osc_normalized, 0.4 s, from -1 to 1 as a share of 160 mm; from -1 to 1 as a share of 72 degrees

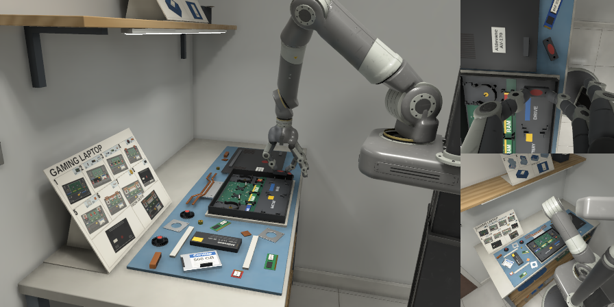R 484 -148 85, 4 -12 -99, -97 -25 -1, 29, tips 0 -26 176, 30 97 176, 0 27 178, -30 95 176. Base. Camera 40 1160 593, 43 -84 -32, -89 -46 2

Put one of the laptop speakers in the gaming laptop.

[-0.014, 0.002, -0.053, 0.000, 0.000, 0.000, 0.81, 0.000, 0.000, 0.000, 0.000, 0.000, 0.000, 0.000, 0.000, 0.000, 0.000, 0.000, 0.000, 0.000, 0.000, 0.000]
